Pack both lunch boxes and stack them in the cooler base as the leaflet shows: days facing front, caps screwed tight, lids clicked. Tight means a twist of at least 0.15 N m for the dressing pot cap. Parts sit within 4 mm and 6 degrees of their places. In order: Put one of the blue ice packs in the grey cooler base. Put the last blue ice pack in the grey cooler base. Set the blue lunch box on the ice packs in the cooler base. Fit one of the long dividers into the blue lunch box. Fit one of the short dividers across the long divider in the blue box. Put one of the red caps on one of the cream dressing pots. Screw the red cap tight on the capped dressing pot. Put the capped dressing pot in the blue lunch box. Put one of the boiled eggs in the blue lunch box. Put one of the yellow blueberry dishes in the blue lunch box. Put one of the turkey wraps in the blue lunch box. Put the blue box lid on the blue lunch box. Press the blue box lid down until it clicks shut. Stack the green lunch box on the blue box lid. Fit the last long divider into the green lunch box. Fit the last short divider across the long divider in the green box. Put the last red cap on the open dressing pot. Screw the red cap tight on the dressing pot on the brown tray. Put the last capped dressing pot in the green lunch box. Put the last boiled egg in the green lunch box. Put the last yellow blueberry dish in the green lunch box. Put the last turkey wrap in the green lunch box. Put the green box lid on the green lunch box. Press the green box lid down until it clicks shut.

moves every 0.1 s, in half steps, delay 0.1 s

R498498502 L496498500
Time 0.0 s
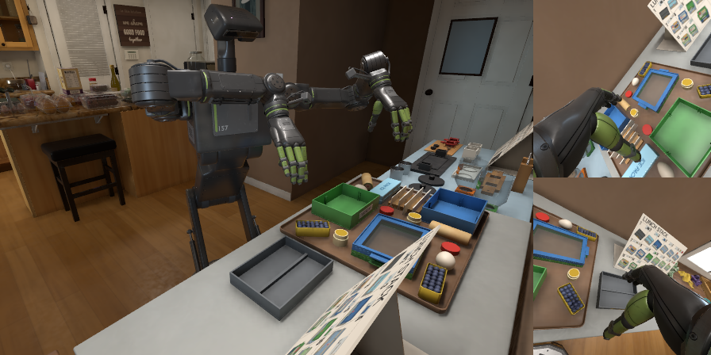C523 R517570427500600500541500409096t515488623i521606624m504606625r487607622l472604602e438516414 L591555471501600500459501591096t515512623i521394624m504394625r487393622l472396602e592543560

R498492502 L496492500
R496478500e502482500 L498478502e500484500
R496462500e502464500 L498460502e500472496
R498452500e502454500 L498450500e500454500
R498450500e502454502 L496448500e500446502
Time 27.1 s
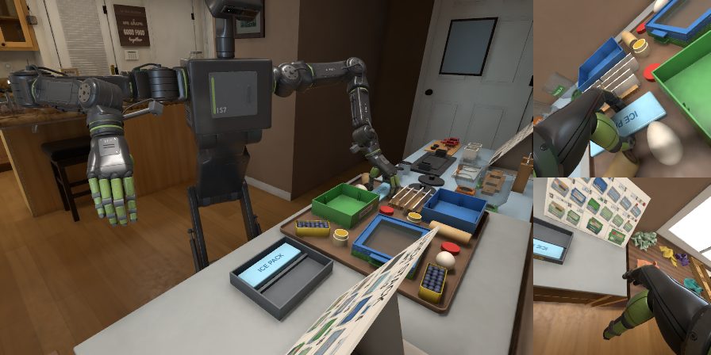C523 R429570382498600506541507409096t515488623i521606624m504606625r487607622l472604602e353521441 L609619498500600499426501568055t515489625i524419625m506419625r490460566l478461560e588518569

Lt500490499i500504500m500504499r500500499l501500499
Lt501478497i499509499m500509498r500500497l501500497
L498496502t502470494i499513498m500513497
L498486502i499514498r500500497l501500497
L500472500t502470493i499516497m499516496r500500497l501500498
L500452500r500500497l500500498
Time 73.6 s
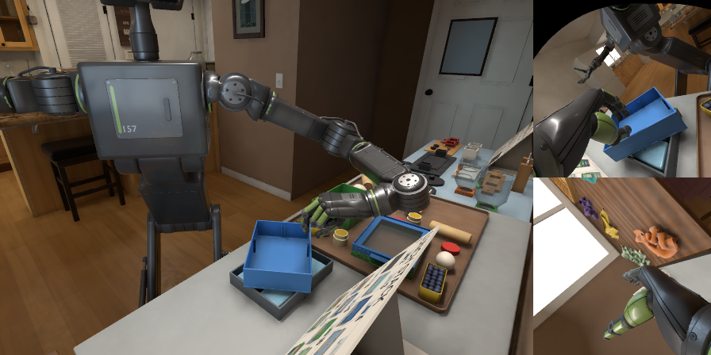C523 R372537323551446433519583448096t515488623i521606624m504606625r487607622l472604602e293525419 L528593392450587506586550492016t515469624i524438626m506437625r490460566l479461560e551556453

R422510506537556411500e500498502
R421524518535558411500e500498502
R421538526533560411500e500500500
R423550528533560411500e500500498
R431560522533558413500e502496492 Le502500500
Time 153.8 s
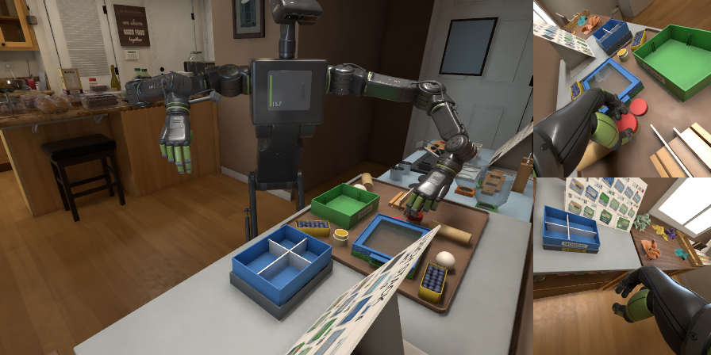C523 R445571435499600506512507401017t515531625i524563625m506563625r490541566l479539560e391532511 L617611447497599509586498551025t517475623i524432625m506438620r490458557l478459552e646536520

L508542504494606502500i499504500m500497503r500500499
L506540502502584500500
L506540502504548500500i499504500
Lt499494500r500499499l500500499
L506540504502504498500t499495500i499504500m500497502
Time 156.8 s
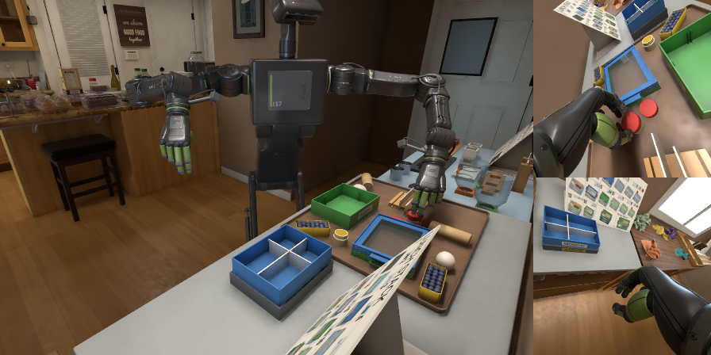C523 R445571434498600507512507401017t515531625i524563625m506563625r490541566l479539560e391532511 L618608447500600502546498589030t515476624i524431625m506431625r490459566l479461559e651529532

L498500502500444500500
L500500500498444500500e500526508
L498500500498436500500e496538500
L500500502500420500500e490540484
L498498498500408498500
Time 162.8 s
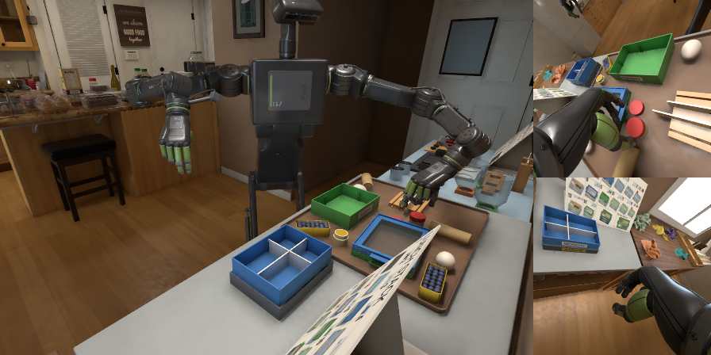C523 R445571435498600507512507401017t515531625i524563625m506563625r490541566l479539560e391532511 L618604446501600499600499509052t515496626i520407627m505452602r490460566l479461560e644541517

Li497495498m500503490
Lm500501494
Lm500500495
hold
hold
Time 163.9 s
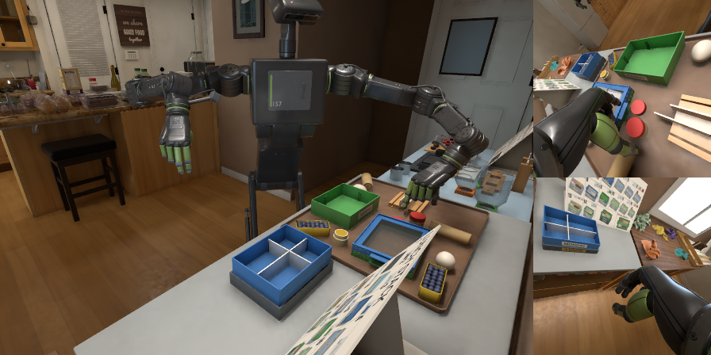C523 R445571434498600507512507401017t515531625i524563625m506563625r490541566l479539560e391532511 L618604446501600500597499523053t515500624i515406626m506457574r490460566l479461560e645539519

L502498502498444500500i500507499
L502500502498444500500t500490500i500506500m500500499l500500499
L502498502500444502500t500499500i500503500m501500500l501500500
L500498502500442502500l501500500
L500500502500442500500m500500501l500500501
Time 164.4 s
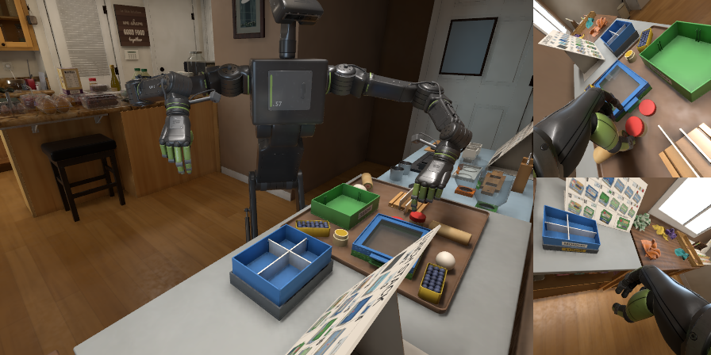C523 R445571435498600507512507401017t515531625i524563625m506563625r490541566l479539560e391532511 L618604446501600500572500570039t515489624i515415626m506457574r490460566l479461559e650537530

L500498500498444500500
L500498500498444500500
L502498502500442500500
L500498502500442500500e502494504
L500498502500442500500
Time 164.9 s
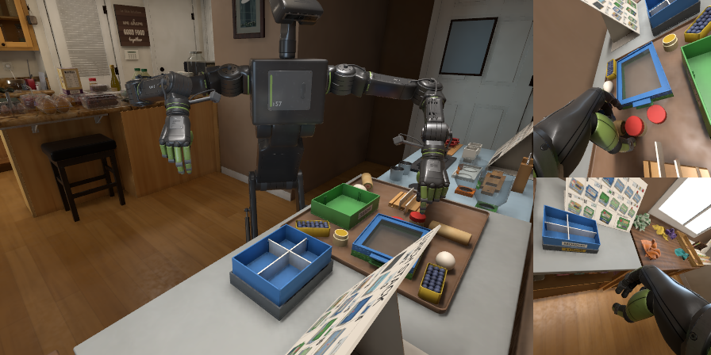C523 R445571435498600507512507401017t515531625i524563625m506563625r490541566l479539560e391532511 L618604446500600500526500597041t515492624i515415625m506457575r490460566l479461560e651534536

L502498500500440500500
L502498500498442500500
L502498500498450500500
L500498502500460500500
L500498502500472500500
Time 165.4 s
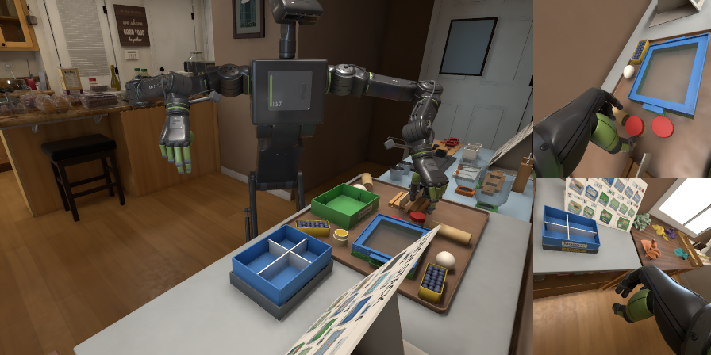C523 R445571434498600507512507401017t515531625i524563625m506563625r490541566l479539560e391532511 L619604445500600499475501597041t515492624i515415625m506457575r490460566l479461560e651536534

L500498502500484500500
hold
L500498502500498500500
hold
hold
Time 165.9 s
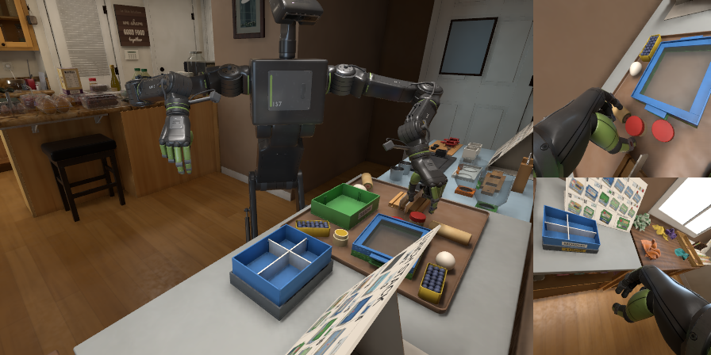C523 R445571435498600507512507401017t515531625i524563625m506563625r490541566l479539560e391532511 L619604446500600499465501594041t515492624i515415625m506457575r490460566l479461560e650537532

L500514502t500499500i500501500
L498530504t500494500i500506500m500500499l500500499
L498538504t500499500i500501500
L500536504t500492500i500508500r500500499
L500526504t500501500i500499500r500500501
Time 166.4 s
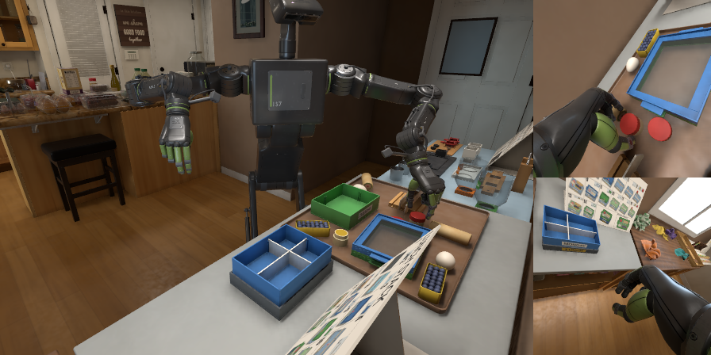C523 R445571435498600507512507401017t515531625i524563625m506563625r490541566l479539560e391532511 L619611446500600500465500594036t515489624i515418625m506456574r490460566l478461559e649539531

L500514502r500500501
L500506502i500496500l500500501
hold
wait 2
Lt500494500i500505500
hold
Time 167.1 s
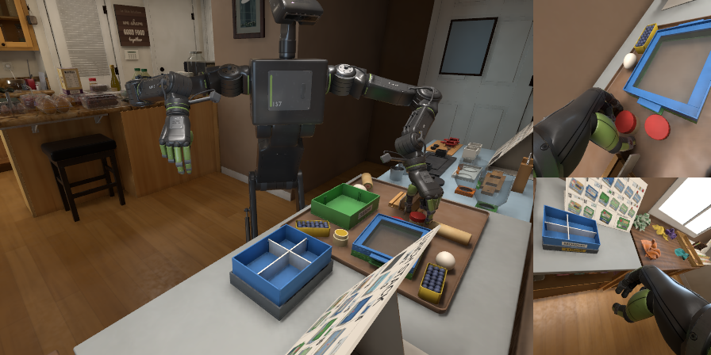C523 R445571435498600507512507401017t515531625i524563625m506563625r490541566l479539560e391532511 L619614446500600500465500594037t515489624i515417626m506457574r490460566l478461560e649541531

Li500505500
Lt500496500i500505500
Lt500497500i500505500
Lt500496500i500506500m500500501
Lt500500499i500501500
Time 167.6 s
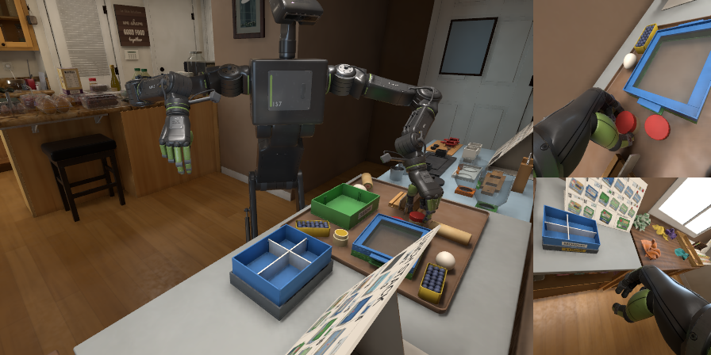C523 R445571435498600507512507401017t515531625i524563625m506563625r490541566l479539560e391532511 L619614446500600499465500594027t515482624i515425626m506457574r490460566l478461560e649541531

Lt501493499i501508499m500500499r500500499l501500499
Lt501484497i502516496m500500497r500500497l501500497
Lt502478495i503522494
L500492502m500500497r500500497l501500497
L500482502t501477495i502521495m500500497r500500497l501500497e502488498
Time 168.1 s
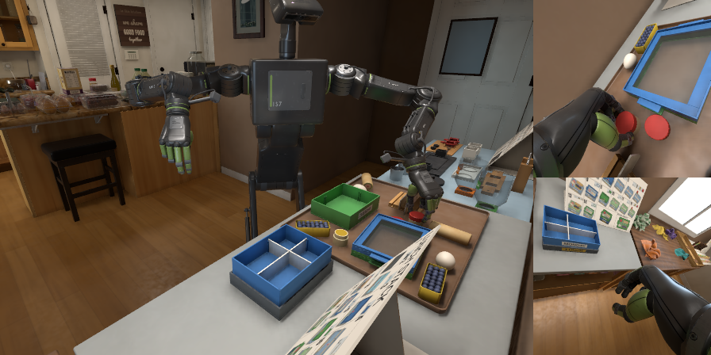C523 R445571435498600507512507401017t515531625i524563625m506563625r490541566l479539560e391532511 L619614446500600500465500594024t515481624i516428625m506457572r490460564l479461558e649541531

L496464500m500500497
L490448496500502500500t502478495m500500497r500500497l500500498
L472436485500504500500m500500497r499500497l500500498
L449436473500506500500
L431440462500506500500m500500497r500499497l500499498
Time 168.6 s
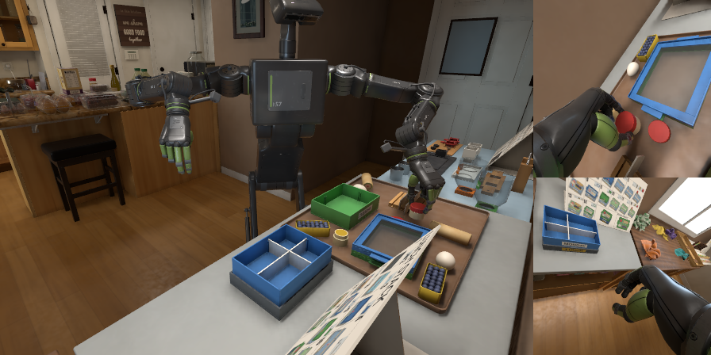C523 R445571435498600507512507401017t515531625i524563625m506563625r490541566l479539560e391532511 L616604444500600499466501594024t515480624i515427625m506457567r490460560l479461554e649537530

L423448460500506500500
L421452458500508500500e468498429
L419458458500508498500m500499498r499499499l500499499e462494425
L417464458500508500500
L417470458500508500500
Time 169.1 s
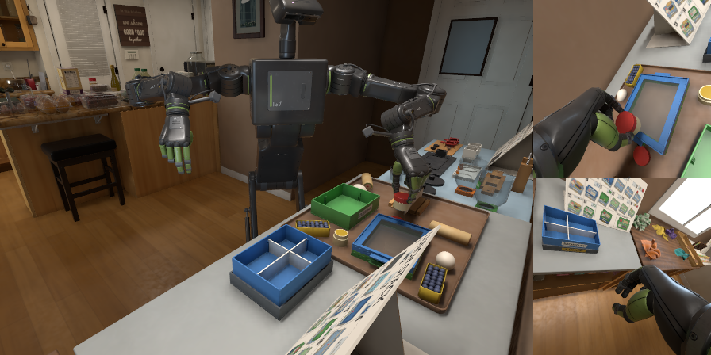C523 R445571434498600507512507401017t515531625i524563625m506563625r490541566l479539560e391532511 L595590433500600500473501596024t515481624i515427625m506456564r490459557l479459552e642537512

L417474456498508500500t501478495m500499500r500498499l500499499
L415476456498508500500
L413482455500508500500e436496434
L413488455500508500500e432492438
L413494455498510500500
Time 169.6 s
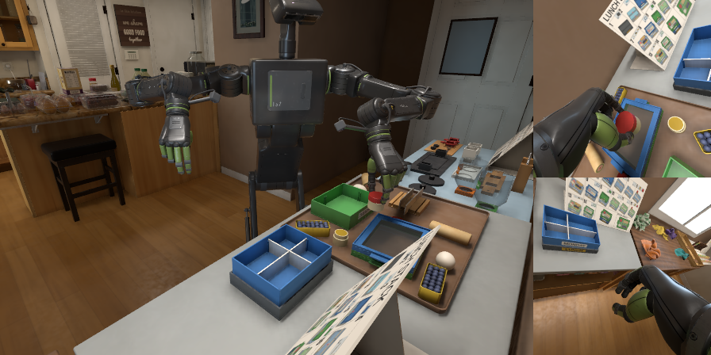C523 R445571434498600507512507401017t515531625i524563625m506563625r490541566l479539560e391532511 L572584420500600500480500598024t515480624i515427625m506455563r490457556l478458551e627537493

L415498456498510500500
L415504456498508502500
L415510456498508502500
L417518456498508500500
L419524456498508500500e409506469
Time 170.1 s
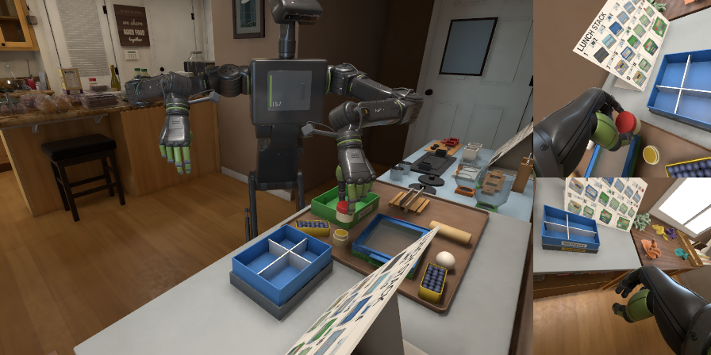C523 R444571434498600507512507401017t515531625i524563625m506563625r490541566l479539560e391532511 L548585406500600500489500599024t515480624i515427625m506455563r490457556l478458550e605538479

L425526462498506500500e413504477
L439522468498506500500
L457518477
L476512487498502502500
L490504496
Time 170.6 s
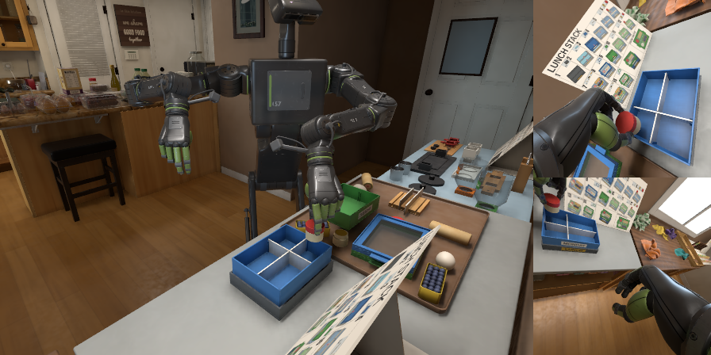C523 R444571434499600507512507401017t515531625i524563625m506563625r490541566l479539560e391532511 L529592396501600500494500600024t515480624i515427625m506455563r490457556l478458550e584540474

L498500500
hold
L502498502
hold
L502506502
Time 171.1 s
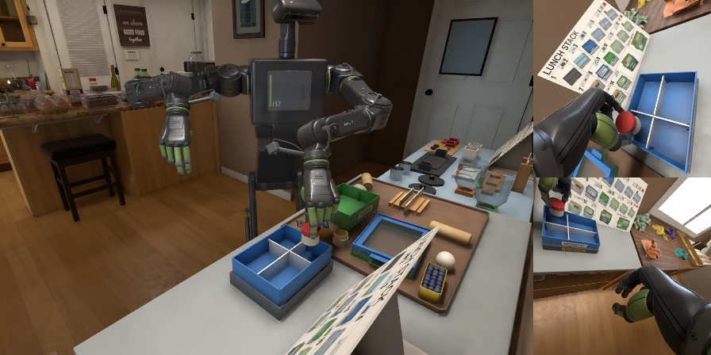C523 R445571434499600507512507401017t515531625i524563625m506563625r490541566l479539560e391532511 L527593394500600499495501600024t515480624i515427625m506455563r490457556l478458550e582541474

L504520500500500502500
L506532500
L504540502
L502546502
L500546502
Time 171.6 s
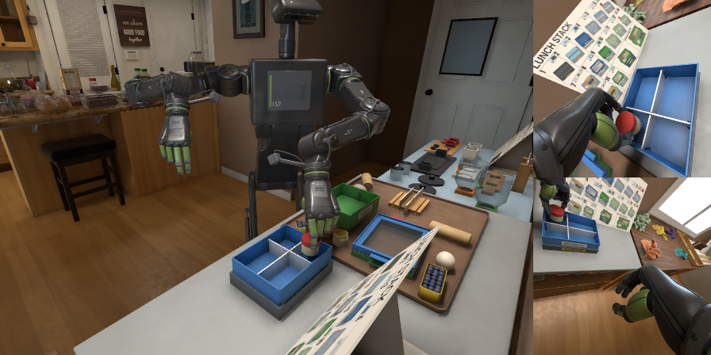C523 R445571434499600507512507401017t515531625i524563625m506563625r490541566l479539560e391532511 L528601394499600499495501600024t515480624i515427625m506455563r490457556l478458550e581544474

L502536504
L502520504
L502508502
L502500502
hold
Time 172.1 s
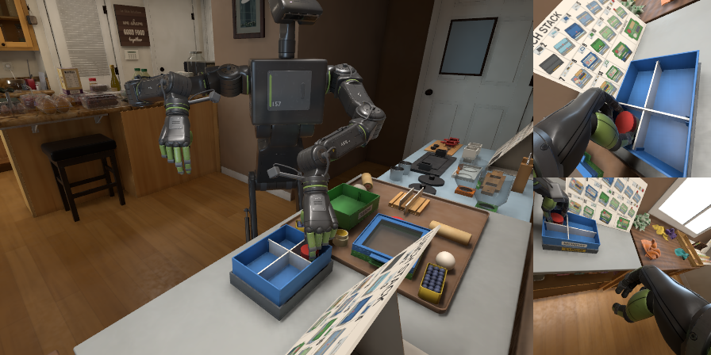C523 R444571435499600507512507401017t515531625i524563625m506563625r490541566l479539560e391532511 L528608394499600499495501600024t515480624i515427625m506455563r490457556l478458550e579549476

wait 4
L504496502
hold
L502496504
hold
hold
Lt501484497i502517496
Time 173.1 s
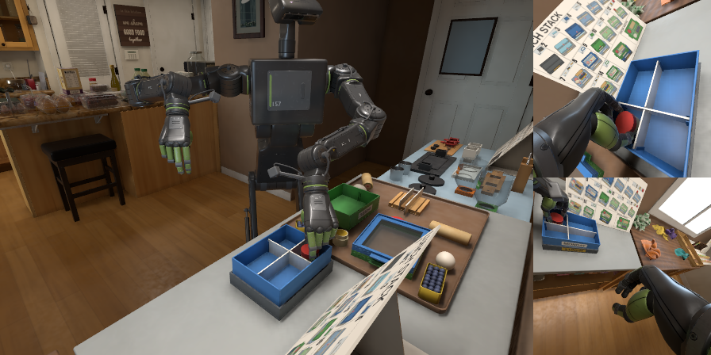C523 R445571434499600507512507401017t515531625i524563625m506563625r490541566l479539560e391532511 L528608394499600499495501600024t515481624i515427625m506455563r490457556l478458550e579549476

Lt500494499i501506499
L502496502t500501500i500499500
Lt500503500i500497500
Lt500502500
hold
Li500499500m500500501
Lt500499500m500501505r500501502l500501501
L502496502m500502507r500502506l501502505
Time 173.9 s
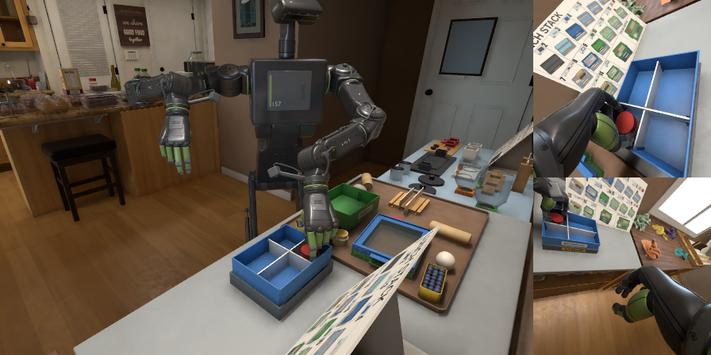C523 R445571434499600507512507401017t515531625i524563625m506563625r490541566l479539560e391532511 L528608394499600499495501600029t515484624i515424625m506455563r490457556l478458550e579549476

Lm500502508r500501505l501503505
L502494502m500500505r500501503l501501506
L502488502r500500502
L502480502r500500502l500500502
L502462504r500500502e506474492
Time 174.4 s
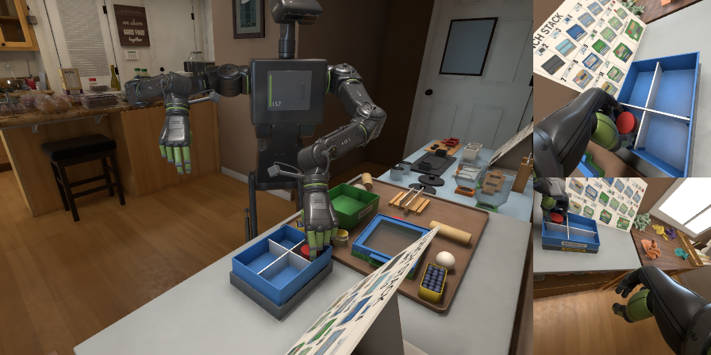C523 R444571434499600507512507401017t515531625i524563625m506563625r490541566l479539560e391532511 L528607394499600499495501600028t515483624i515424625m506456572r490459562l479461557e579548475

L502446504m500500501r500500502l500500501e510466492
L502446502r500500502e504476494
L502458502m500500501
L502478502m500500501r500501501l500500501
Lr500501501
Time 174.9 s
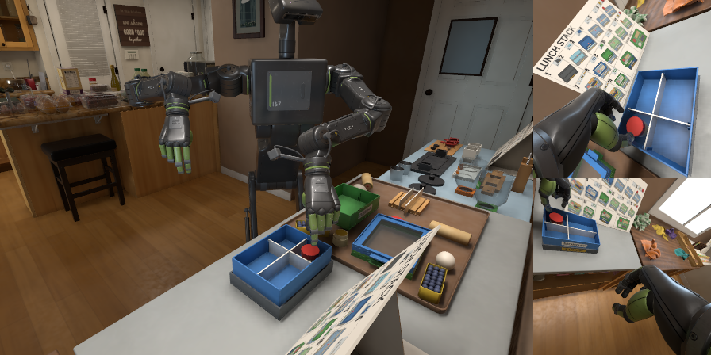C523 R445571435499600507512507401017t515531625i524563625m506563625r490541566l479539560e391532511 L528596394499600499495501600028t515483624i515424625m506456573r490459565l478461559e582542474

hold
Lr500500501
L506498504t500506500i500494500
L528500505500496502500t500511500i500489500
L554502504500490502500
L580504504500484502500
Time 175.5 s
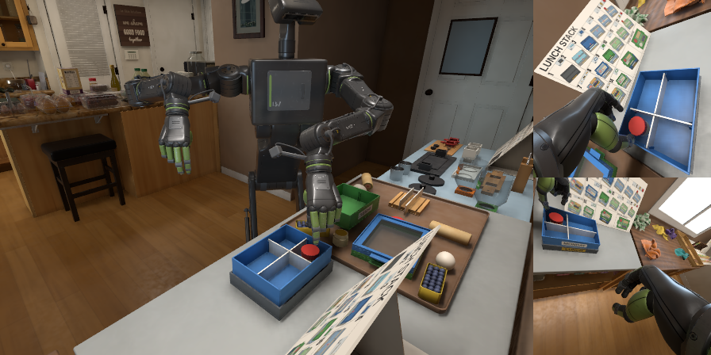C523 R444571434499600507512507401017t515531625i524563625m506563625r490541566l479539560e391532511 L530595394499600499494501600036t515488624i515418626m506456574r490460566l478461560e584542474

L598508505500480504500
L606510505500478504500e566502518
L606508505500478504500
L606506505500478502500
L608510507500476502500
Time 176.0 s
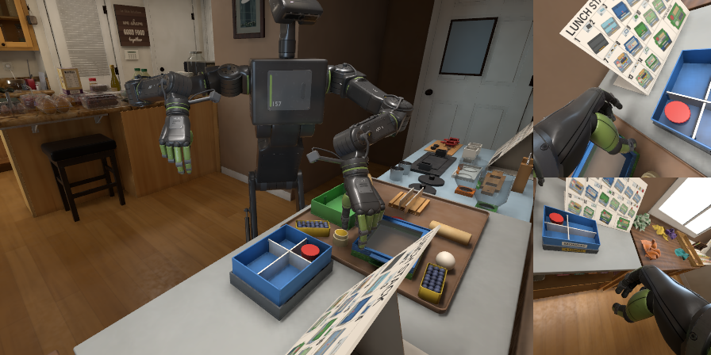C523 R445571434499600507512507401017t515531625i524563625m506563625r490541566l479539560e391532511 L556598395496600498475501597044t515493624i515413625m506456574r490460566l478461560e602544479

L608510505498478504500
L608508505498478504500e549500525
L608508505500478502500e543496525
L608508505500478502500e539498525
L606508505498478504500e537500527
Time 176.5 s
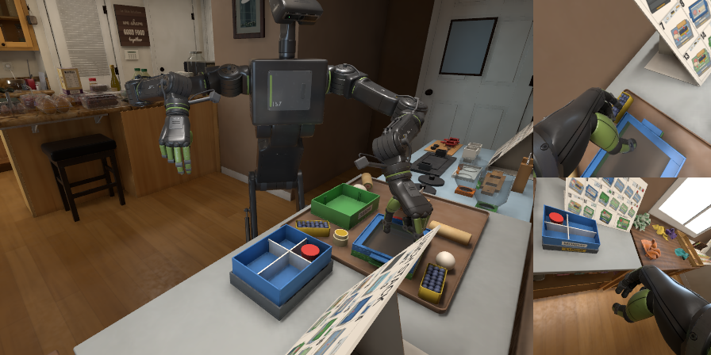C523 R445571435499600507512507401017t515531625i524563625m506563625r490541566l479539560e391532512 L585601396494600496455501589044t515493624i515413625m506456574r490460566l478461560e616545487

L604508507498478502500
L592508507498480502500
L574506504498484502500
L550502503498488500500
L528502503500494500500
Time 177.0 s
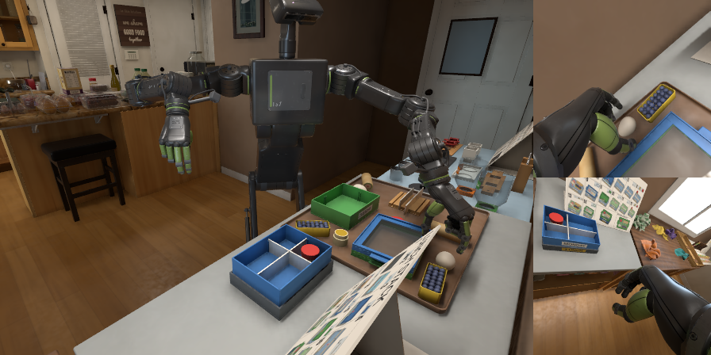C523 R445571435498600507512507401017t515531625i524563625m506563625r490541566l479539560e391532512 L611603397492599493439500579044t515493624i515413625m506456574r490460566l478461560e624545493

L514500502
hold
hold
L500498504496510496500
L500498504494520490500
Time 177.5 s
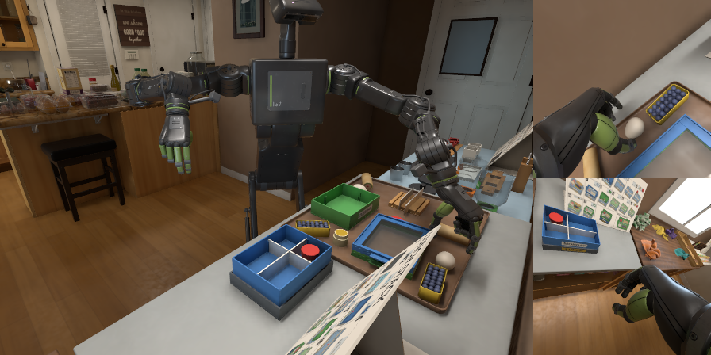C523 R445571434498600507512507401017t515531625i524563625m506563625r490541566l479539560e391532511 L614603397492599493437500578044t515493624i515413625m506456574r490460566l478461560e625545494

L502498504492532486500
L500498504490538484500
L502498506490536486500e521492519
L500498504490530488500
L500496504492520492500
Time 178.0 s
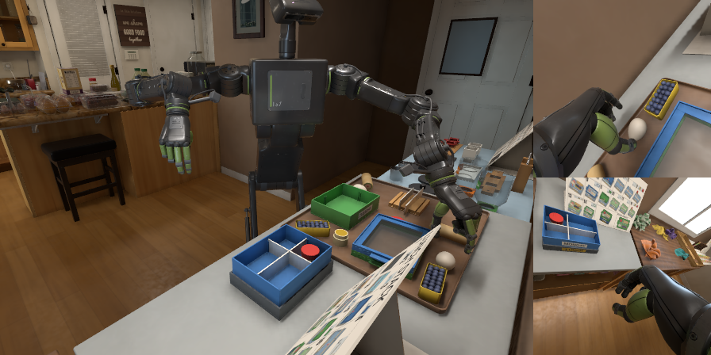C523 R445571435499600507512507401017t515531625i524563625m506563625r490541566l479539560e391532511 L615604398502599487462513592044t515493624i515413625m506456574r490460566l478461560e630545498

L500498504496512496500
hold
L502498502
L502498502
hold
L500502502t500498500
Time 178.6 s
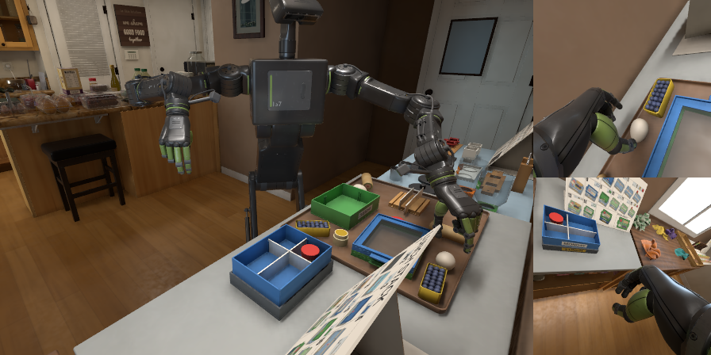C523 R445571434498600507512507401017t515531625i524563625m506563625r490541566l479539560e391532511 L615603398505598483473518595044t515493624i515413625m506456574r490460566l478461560e632545500

L500520502t500493500i500505500r500500499
L500538502t500498500i500503500r499500500
L500550502t501493500i501506500m500500499r500500499l501500499
L502550502t500502500i500499500m500500501r500500501l501500500
L502536502
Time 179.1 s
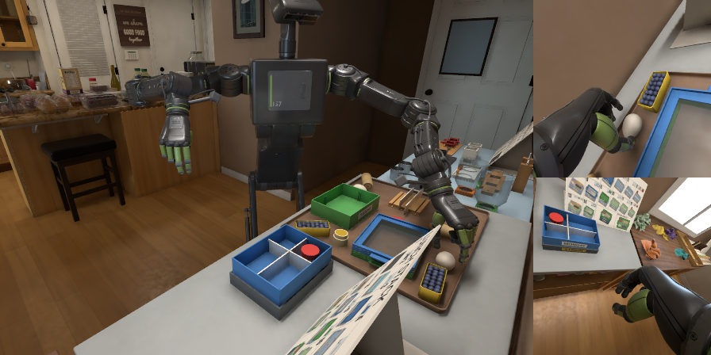C523 R445571434498600507512507401017t515531625i524563625m506563625r490541566l479539560e391532511 L615613398505598483473517595036t515488624i515418625m506456574r490460566l479461559e630548500

L500520502498500500500m500500501
hold
hold
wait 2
Lt500494500i500505500
hold
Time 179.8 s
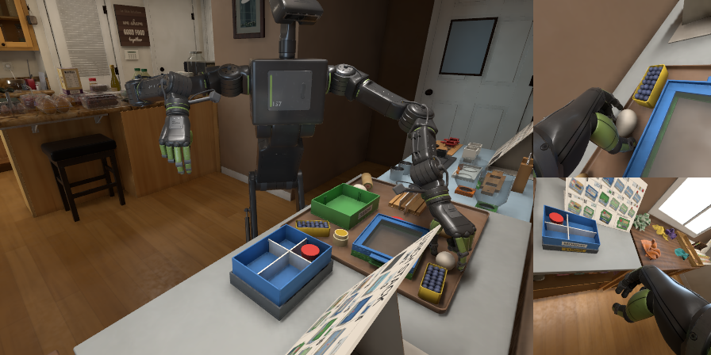C523 R445571435498600507512507401017t515531625i524563625m506563625r490541566l479539560e391532511 L615617398505598483473518594040t515491624i515415625m506456575r490460567l479461560e628551500

L500498502
Lt500496500i500505500
Li500505500
Lt500497500i500505500
Lt500496500i500505500
